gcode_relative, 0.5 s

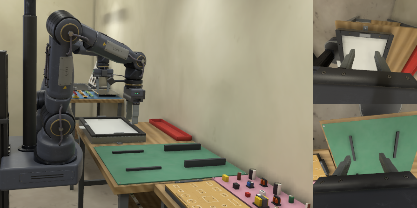R 338 -200 186, 0 0 -100, 1 100 0, 72. L 390 561 202, 0 -10 -99, 100 -1 0, 50. Base. Camera -70 -1522 465, 35 92 -15, 94 -35 6

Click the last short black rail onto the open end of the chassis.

T2 G91 G1 X-0.4 Y0.1 Z3.2
